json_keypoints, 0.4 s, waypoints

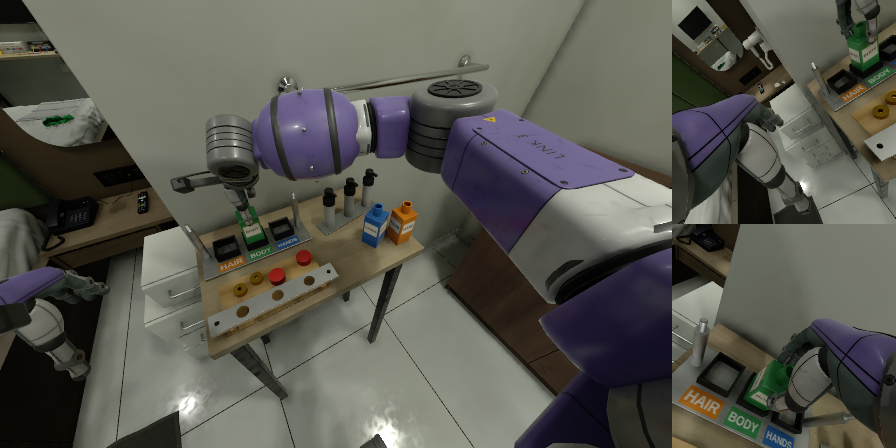R 623 -39 107, 0 0 -100, 100 0 0, 45, tips 15 16 125, 24 76 126, 6 77 126, -10 42 56. L 448 197 141, 0 0 -100, -100 -1 0, 96, tips 15 12 123, 21 -106 124, 4 -106 125, -13 -107 122. Base. Head -29 45. Camera 185 -39 450, 62 -34 -70, -48 -88 0
{"right": {"points": [623.4, -39.4, 226.8, 590.4, -39.6, 106.9, 655.5, -39.4, 106.7], "thumb": [15.1, 16.5, 124.7], "index": [23.7, 76.4, 125.8], "middle": [6.4, 76.7, 125.6], "ring": [-9.8, 42.4, 56.1]}, "left": {"points": [447.6, 196.8, 260.8, 390.0, 196.7, 140.6, 506.0, 197.8, 141.0], "thumb": [15.0, 12.0, 123.1], "index": [21.1, -105.7, 124.2], "middle": [3.9, -106.2, 125.3], "ring": [-12.6, -106.9, 121.5]}, "base": [0.0, 0.0, 0.000], "head": [-0.499, 0.781]}

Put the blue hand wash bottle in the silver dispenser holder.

{"right": {"points": [594.5, -95.0, 275.3, 556.3, -99.5, 155.4, 632.4, -90.8, 155.3], "thumb": [15.1, 10.9, 124.7], "index": [23.7, 82.4, 125.8], "middle": [6.4, 82.7, 125.6], "ring": [-9.8, 40.5, 64.6]}, "left": {"points": [448.1, 197.3, 260.7, 389.6, 196.8, 140.9, 505.6, 197.0, 140.5]}, "base": [0.0, 0.2, 0.000]}
